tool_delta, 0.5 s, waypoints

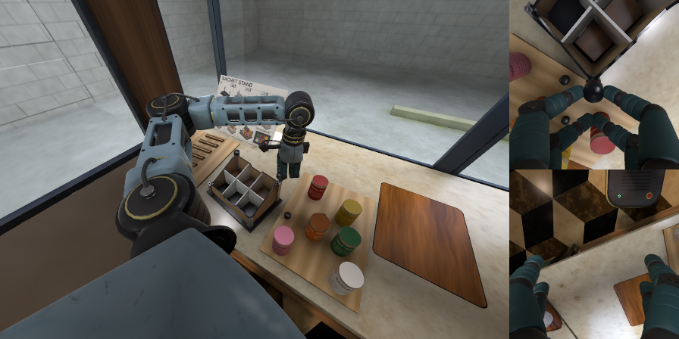R 426 230 -184, 0 100 0, -57 0 82, 112, tips 19 -66 131, 19 66 131, -19 66 131, -19 -66 131. L 102 404 383, -1 100 1, -2 -1 100, 18, tips 19 16 130, 19 -18 131, -19 -7 128, -19 5 128. Base. Head 55 45. Camera 563, 0 71 71, 100 0 0

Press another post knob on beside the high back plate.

R500500500500500500500 L501500502500501500486t500489496i500519492m500510494r500490494 B500500500 E498500
